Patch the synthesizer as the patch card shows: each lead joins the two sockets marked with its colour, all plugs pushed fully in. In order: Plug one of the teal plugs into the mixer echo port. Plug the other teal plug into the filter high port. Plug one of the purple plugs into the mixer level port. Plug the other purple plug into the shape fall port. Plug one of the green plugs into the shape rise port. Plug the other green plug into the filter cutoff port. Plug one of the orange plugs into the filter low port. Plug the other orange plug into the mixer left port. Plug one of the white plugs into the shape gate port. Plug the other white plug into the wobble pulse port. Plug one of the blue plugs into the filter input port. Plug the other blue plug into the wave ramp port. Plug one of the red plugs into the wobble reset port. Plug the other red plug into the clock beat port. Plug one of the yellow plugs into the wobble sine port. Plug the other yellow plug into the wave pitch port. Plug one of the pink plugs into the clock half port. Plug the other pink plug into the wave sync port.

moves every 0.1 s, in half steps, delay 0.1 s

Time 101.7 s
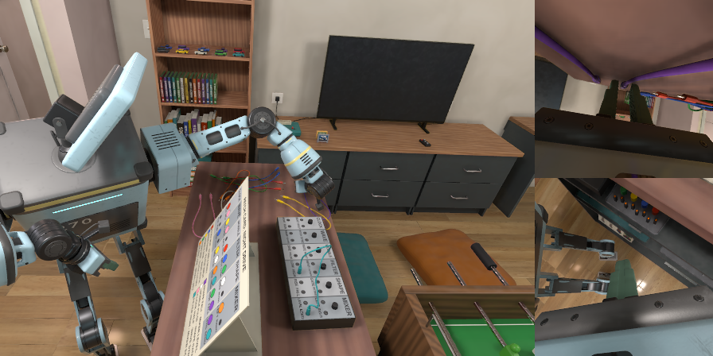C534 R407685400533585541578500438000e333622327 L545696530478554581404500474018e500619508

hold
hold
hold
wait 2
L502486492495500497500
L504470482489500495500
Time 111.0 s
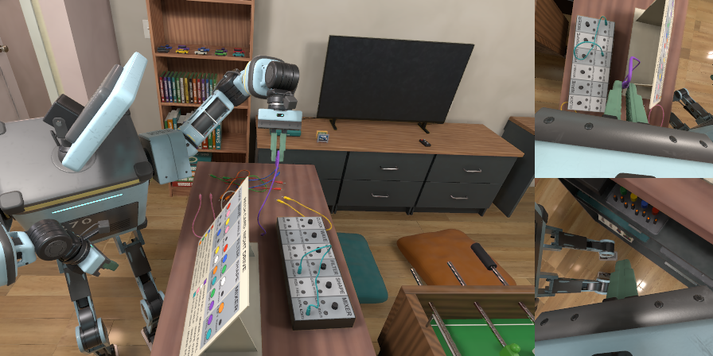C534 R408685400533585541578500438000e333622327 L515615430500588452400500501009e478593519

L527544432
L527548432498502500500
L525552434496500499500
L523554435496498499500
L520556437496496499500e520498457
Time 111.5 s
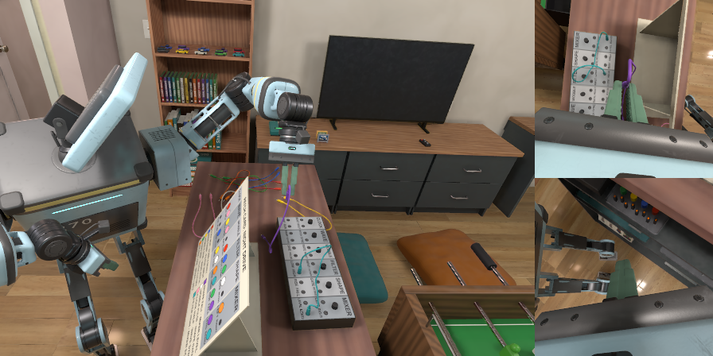C534 R408685400533585541578500438000e333622327 L521628413499587451400500503009e485593508

L520556439494494499500e518498457
L520556439494494501500e518502455
L520558439494494501500
L520558439496494499500
L521560443496492499500e527520453
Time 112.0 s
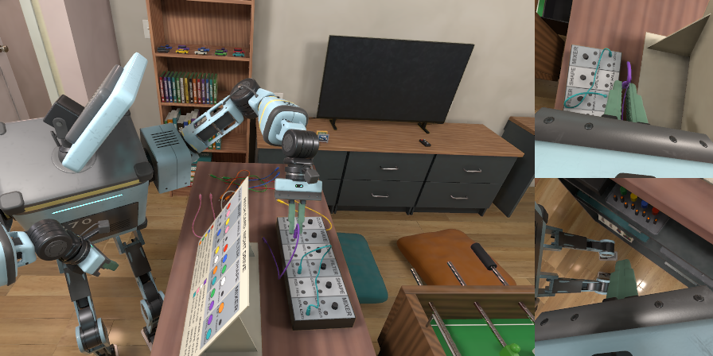C534 R408685400533585541578500438000e333622327 L527644396501585447400500498009e490593495

L521564449496488499500e526524459
L526570457496484499500e518516457
L528574465498480500500e512510457
L528576475498478500500e516520465
L524574483498482500500e517524471
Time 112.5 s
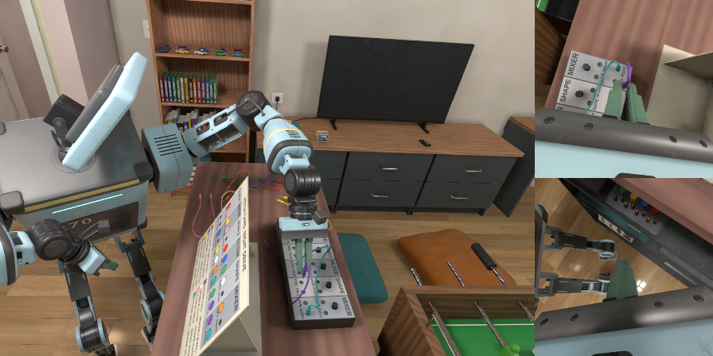C534 R407685400533585541578500438000e333622327 L534663384509584446401501483009e496598482

L519566488500488500500
L512552492
L507538495
L504518499
hold
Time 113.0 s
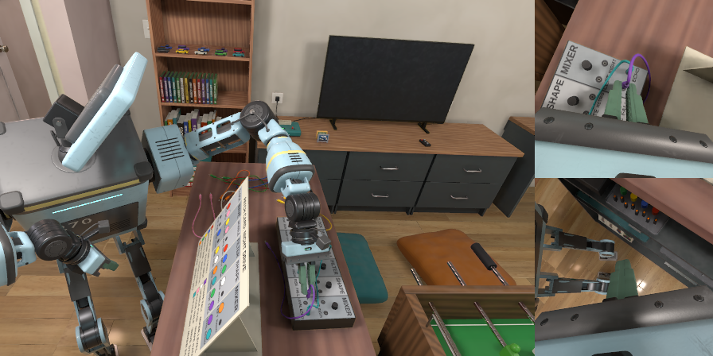C534 R408685400533585541578500438000e333622327 L538678381513584447403501476009e500603476

hold
hold
hold
hold
hold
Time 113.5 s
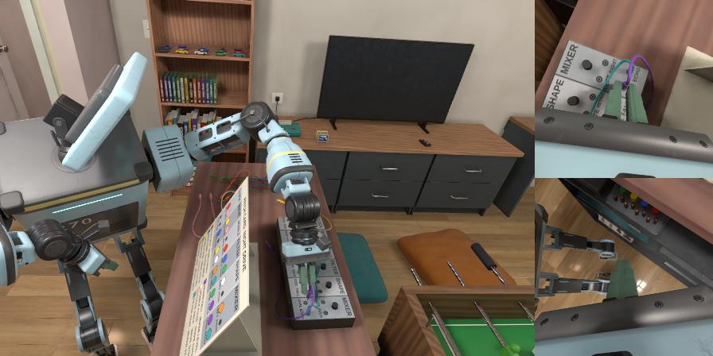C534 R407685400533585541578500438000e333622327 L538678381513584447403501476009e500603476

hold
hold
L498504500
L496508499498500502500
L494510499
L496510499
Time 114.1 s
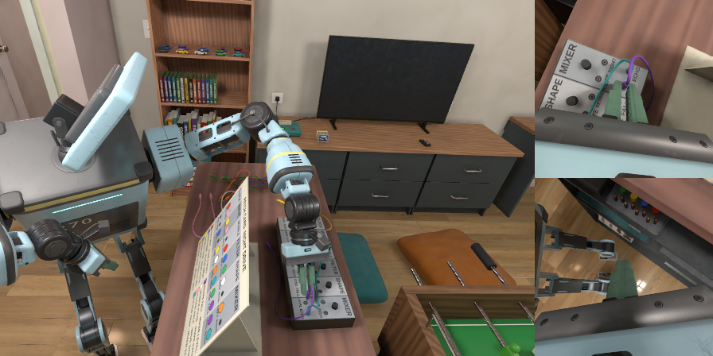C534 R407685400533585541578500438000e333622327 L537679381513584447403500476009e500604476

L498512500
L500512500
L500510500
L500510500
L500514500
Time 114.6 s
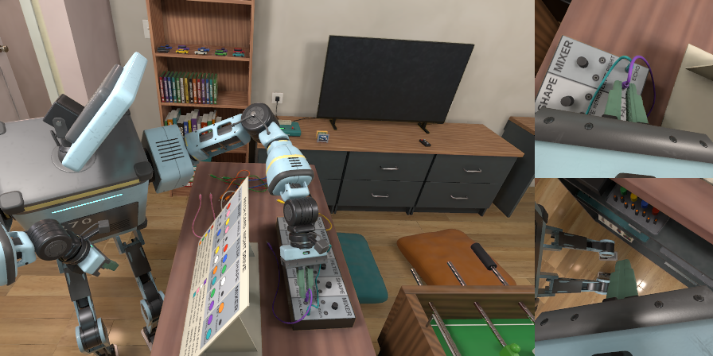C534 R407685400533585541578500438000e333622327 L537681381513583446403500476009e500605475

L500520500
L500524500
L500520498
L500522498504500501500
L500526498
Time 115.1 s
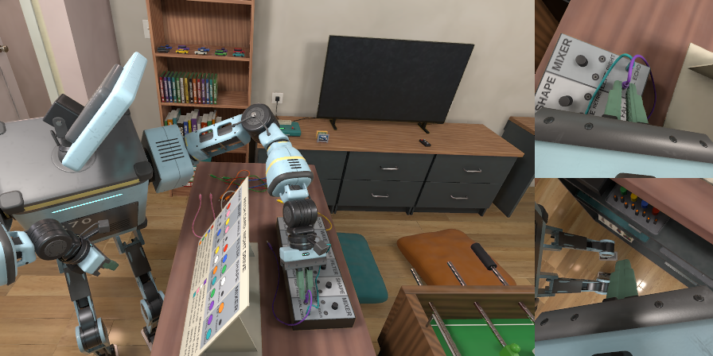C534 R407685400533585541578500438000e333622327 L537683381513583446403500476009e501605475

L500530498
L500534500
L500538500505500503500
L500542500
L500546500509500504500
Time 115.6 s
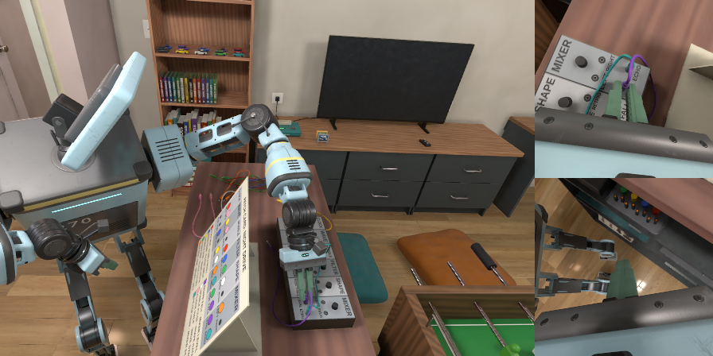C534 R407685400533585541578500438000e333622327 L537683381515582445403501476009e501606475

L500550502
L500554502
L500556502
R505502497 L505506497500500500500
hold
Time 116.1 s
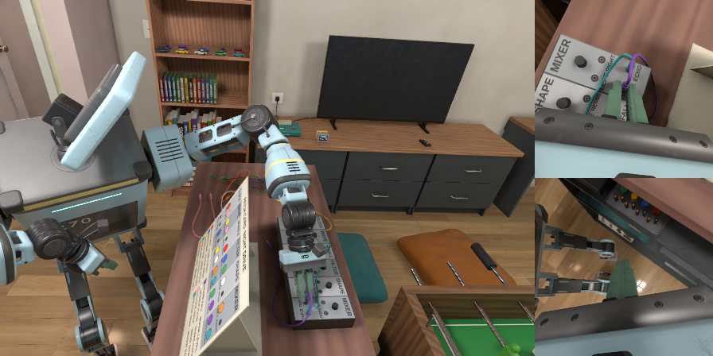C534 R407685400533585541578500438000e333622327 L537684381515582445403502476009e501606474

hold
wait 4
L505506497
L505508497
hold
hold
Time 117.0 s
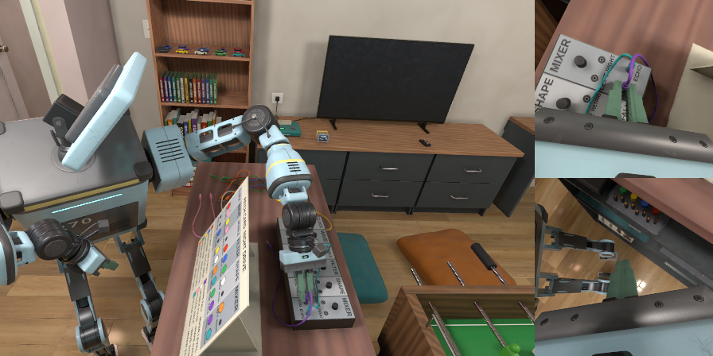C534 R407685400533585541578500438000e333622327 L537684381515582445403501476009e501606475

L505512497502500500500
L505518497503500503500
L504524499505500503500
L504530499
L502534498
L502538498
L502540498
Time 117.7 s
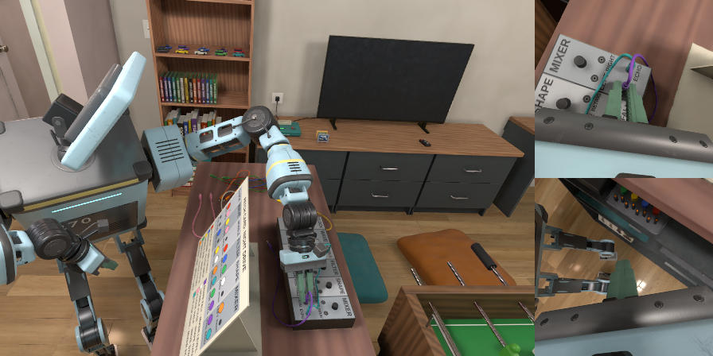C534 R407685400533585541578500438000e333622327 L537684381514582445403501476009e501607475

hold
hold
L502542498507500504500
L502548498511500507500
L502550500
L502554500511500507500
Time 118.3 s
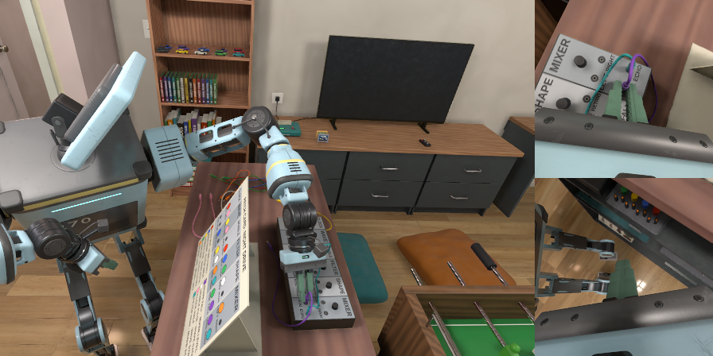C534 R407685401533585541578500438000e333622327 L537684381514582445403500476009e502607474

L502556500
hold
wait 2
L502532500511500505510
L502512498511500505505
L502508498
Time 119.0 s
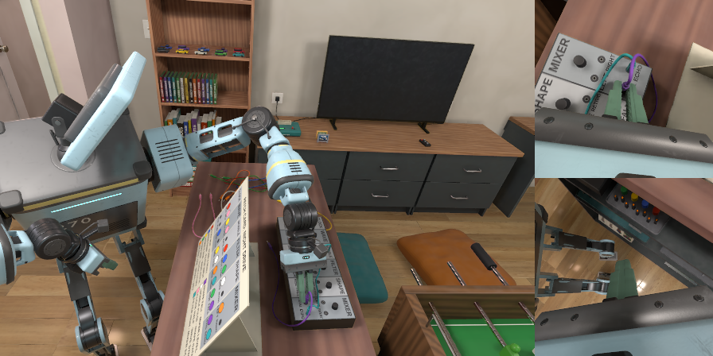C534 R407685400533585541578500438000e333622327 L537685381512584447403500476015e501607474

hold
hold
hold
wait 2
L500492500
L500484500500500498486
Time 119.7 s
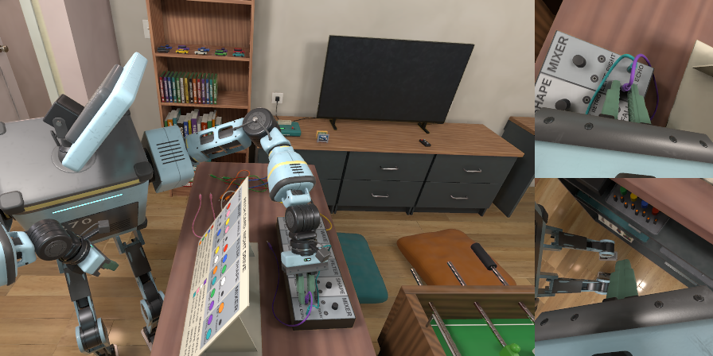C534 R407685400533585541578500438000e333622327 L537685380512585449403499476014e501607473

L500486500
hold
hold
hold
hold
L502498500497500497500
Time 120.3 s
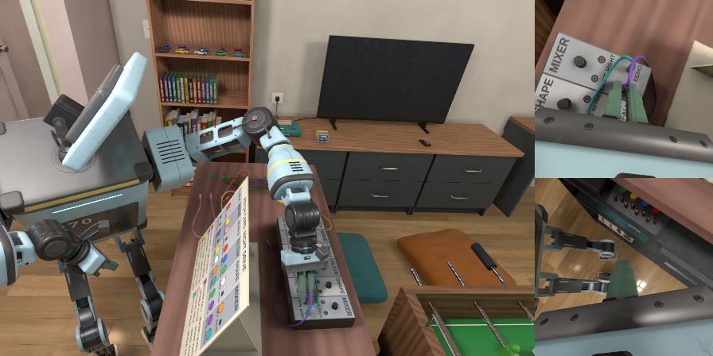C534 R408685400533585541578500438000e333622327 L537684380512586450403500476009e501606473

L502504500493500496500
L502510500492498498500
L504516499496498499500
L504522499
L504528499
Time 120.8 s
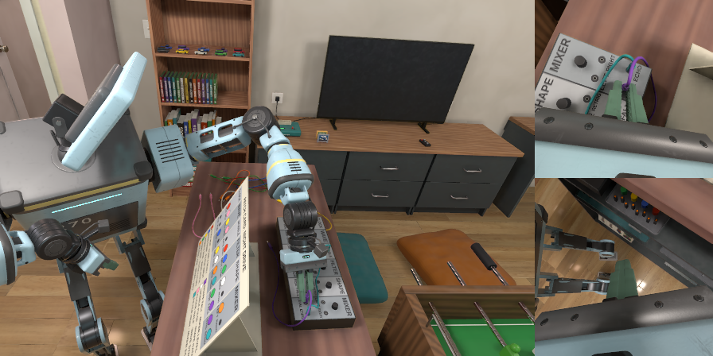C534 R407685400533585541578500438000e333622327 L537684381514583445403500476009e501607475

L504530499
hold
hold
L502532498
L502538498508502502500
L502542498
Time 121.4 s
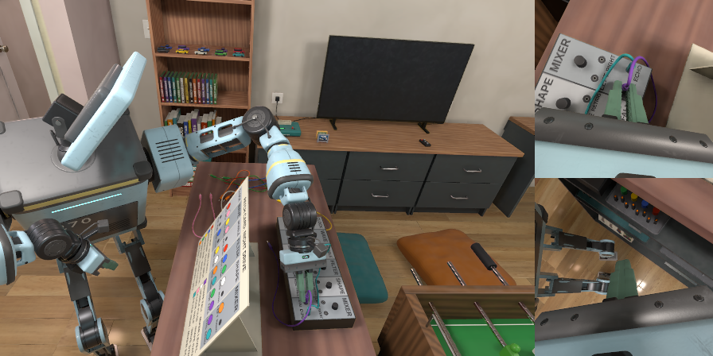C534 R407685400533585541578500438000e333622327 L537684381514582445403501476009e502607475

L502546500
L502548500505500503500
L502550500
hold
hold
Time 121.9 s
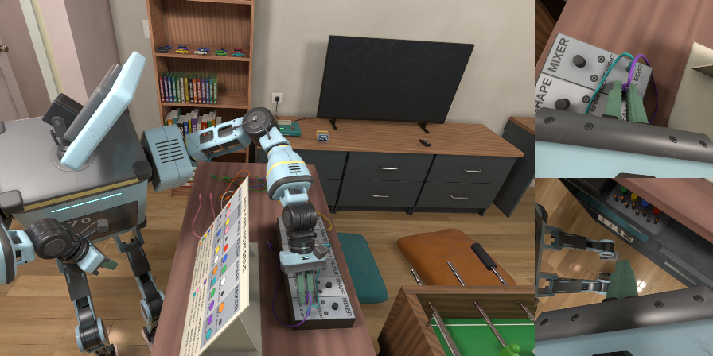C534 R407685400533585541578500438000e333622327 L537685381514582445403501477009e502608474

L502534500
L502520500507500504510
L502516500505500503508
L500514498
hold
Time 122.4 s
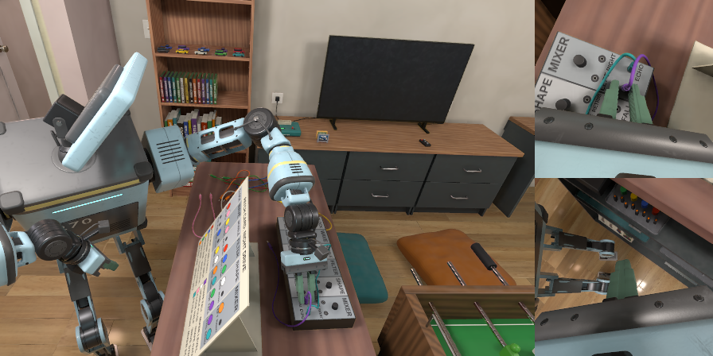C534 R407685400533585541578500438000e333622327 L538685381513584447403500477017e502608474

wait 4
L500514498502500500500
hold
hold
L499494506506500501500
L497474514510500502500
L494442519514500503500
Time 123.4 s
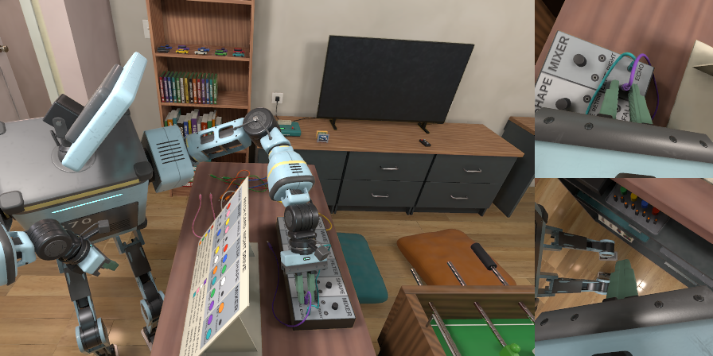C534 R407685400533585541578500438000e333622327 L537685381512585449403500477017e502608474

L492422527516500503500
L492418527518500504500e478460507
L494426525517500506500e478464499
L496440520514500503500e484474500
L497458514510500502500e493490503
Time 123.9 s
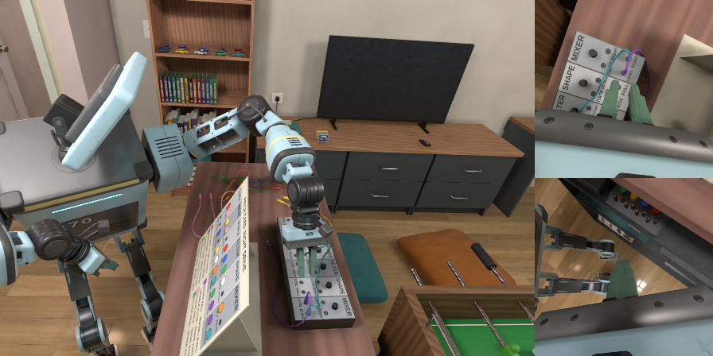C534 R407685400533585541578500438000e333622327 L536666388509592461403500477017e497599476

L498478508e500498502
hold
hold
hold
hold
L492496517506498501513
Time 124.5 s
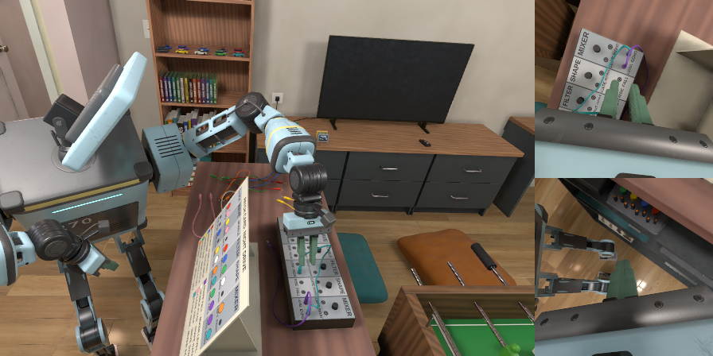C534 R407685400533585541578500438000e333622327 L535660390508593465403500477017e496597477

L484488537516494503500
L475478558523492505500e491488521
L467476573529490508500e490490526
L465480584534488512500
L461488592538488513500
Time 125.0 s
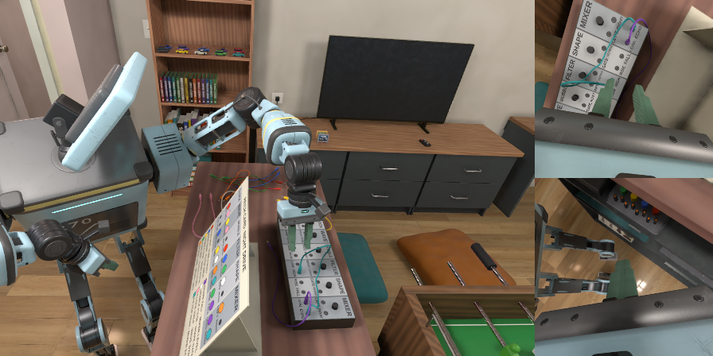C534 R407685400533585541578500438000e333622327 L530656401506598480404500471030e494594482

L461508592540490513500
L464534586542490515500e508510512
L470556577539490517500e518522504
L477568569535490516500
L479566559532492513500
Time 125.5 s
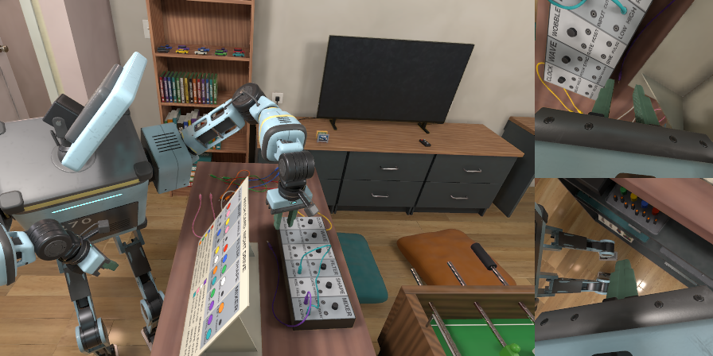C534 R407685400533585541578500438000e333622327 L520661425493598516408500462030e493594486

L480556551528494512500
L485542540522494511500
L490532528517496508500
L495518515
hold
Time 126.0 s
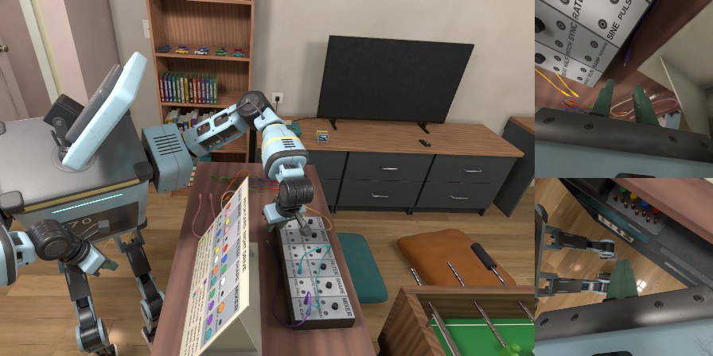C534 R408685400533585541578500438000e333622327 L516675438481590538410500456030e496598483

hold
hold
L497510503495500497490
L494524509487502493500
L491538514479504491500
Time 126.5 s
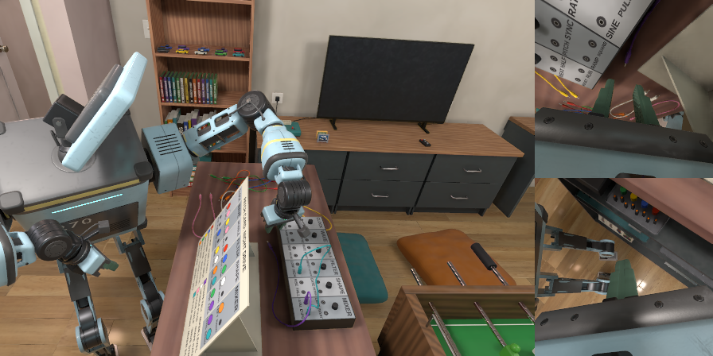C534 R407685400533585541578500438000e333622327 L515678439484592535410500457019e497599487

L491548514477502491500
L492554508483502492500
L495550503491502496500
L498540502
L500528502
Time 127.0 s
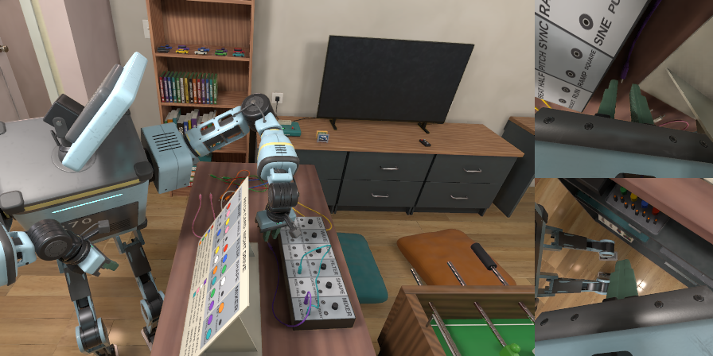C534 R407685400533585541578500438000e333622327 L513690441489597523409500458020e498605496

L500516502
L500506500
hold
hold
L500502500498500500496
L502504500
